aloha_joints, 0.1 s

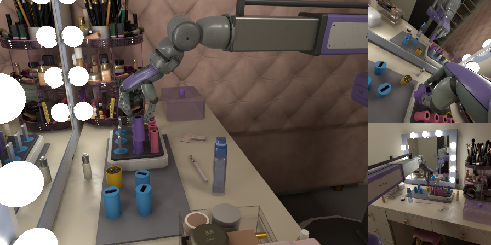R joints -6 92 193 -12 -57 21, 832 64 171, 0 0 -100, 98 -20 0, 20, tips 15 28 122, 24 63 123, 6 63 123, -8 28 66, -17 31 58. Torso joints 612. Camera 816 745 447, -13 -91 -40, -99 14 0
[-0.104, 1.601, 0.193, -0.217, -0.987, 0.370, 0.21, 0.015, 0.028, 0.122, 0.024, 0.063, 0.123, 0.006, 0.063, 0.123, -0.008, 0.028, 0.066, -0.017, 0.031, 0.058, 0.612]

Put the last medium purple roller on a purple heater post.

[-0.052, 1.624, 0.196, -0.272, -1.031, 0.466, 0.04, 0.018, 0.047, 0.115, 0.022, 0.052, 0.120, 0.006, 0.053, 0.119, -0.008, 0.028, 0.064, -0.016, 0.031, 0.057, 0.612]
